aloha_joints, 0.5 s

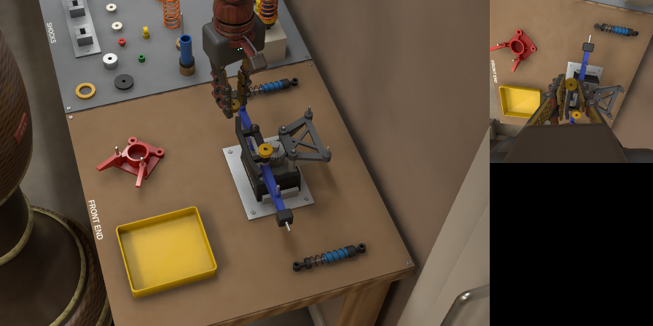R joints -3 18 32 88 -1 41 -125, 609 27 172, 1 -1 -100, 78 62 0, 22. Torso joints 340. Camera 738 -822 1191, -7 57 -82, 99 15 2
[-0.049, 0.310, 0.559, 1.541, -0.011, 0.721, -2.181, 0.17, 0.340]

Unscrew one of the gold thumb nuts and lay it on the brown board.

[-0.081, 0.267, 0.619, 1.627, -0.004, 0.620, -1.394, 0.09, 0.340]
